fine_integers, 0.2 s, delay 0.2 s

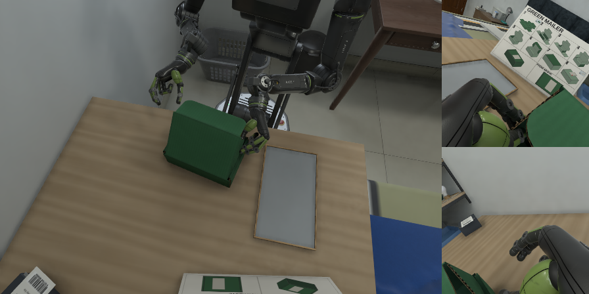R 477 -209 149, 79 39 -46, 47 -88 6, 50, tips 15 15 124, 24 79 126, 7 79 126, -10 40 66, -22 39 59. L 534 75 115, 84 -37 -41, -40 -91 0, 0, tips 15 -36 124, 24 -52 126, 6 -50 123, -10 -43 56, -22 -42 51. Base. Camera 885 134 798, -43 -16 -89, -38 92 2
47709,-20919,14862,-24384,-6560,-14998,4965,1475,1455,12447,2360,7905,12560,672,7935,12566,-953,4015,6571,-2154,3934,5949,53423,7464,11501,24090,-5088,15651,0,1458,-3590,12352,2404,-5157,12598,573,-5013,12308,-1035,-4325,5596,-2206,-4195,5071,0,0,0

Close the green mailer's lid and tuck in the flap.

47886,-20937,17145,-24859,-10696,-13686,5935,1470,928,12447,2364,8417,12563,673,8380,12566,-956,4016,6513,-2144,3944,5917,53372,7326,11343,24074,-5166,15554,0,1479,-5035,11826,2169,-4338,12221,568,-4923,12273,-1070,-4273,5572,-2135,-4115,5141,17,-13,0
